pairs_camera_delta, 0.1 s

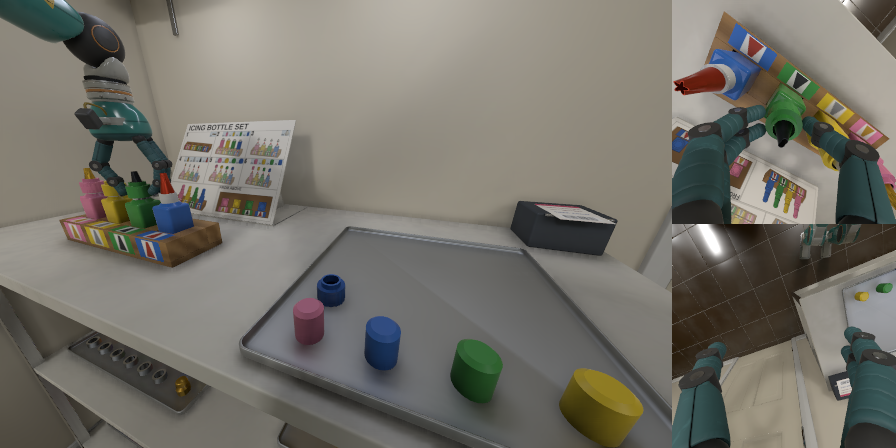R 429 -130 -117, 1 94 34, -78 -21 59, 126, tips 0 -75 146, 12 74 147, -12 74 147. L -387 -72 441, 1 94 34, -98 7 -18, 39, tips 0 29 145, 12 -28 146, -12 -28 146. Base. Head 39 20. Camera 206, 0 -94 -34

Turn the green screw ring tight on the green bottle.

R: position x=+0 y=+0 z=+0 index index_x=+0 index_y=+0 index_z=+0 middle middle_x=+0 middle_y=+0 middle_z=+0 | L: rotation rx=+0.0 ry=-22.1 rz=-8.0 thumb thumb_x=+0 thumb_y=-1 thumb_z=+0 index index_x=+0 index_y=+0 index_z=+0 middle middle_x=+0 middle_y=+0 middle_z=+0 | base forward=+0 left=+0 turn_left=+0.0
